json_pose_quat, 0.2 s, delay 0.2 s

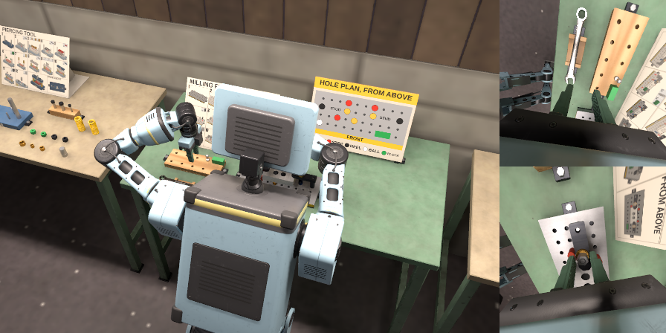R 479 94 104, -1 0 -100, 100 4 0, 27. L 375 336 167, 0 0 -100, 100 -1 0, 36. Base. Camera -751 -342 1468, 64 25 -73, 33 -94 -4
{"right": {"position": [0.479, 0.094, 0.104], "rotation": [0.003, -0.693, -0.721, 0.000], "gripper": 0.027}, "left": {"position": [0.375, 0.336, 0.167], "rotation": [0.001, 0.710, 0.704, -0.002], "gripper": 0.036}, "base": [0.000, 0.000, 0.000]}

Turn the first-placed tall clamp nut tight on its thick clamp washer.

{"right": {"position": [0.479, 0.095, 0.104], "rotation": [0.003, -0.306, -0.952, -0.003]}}
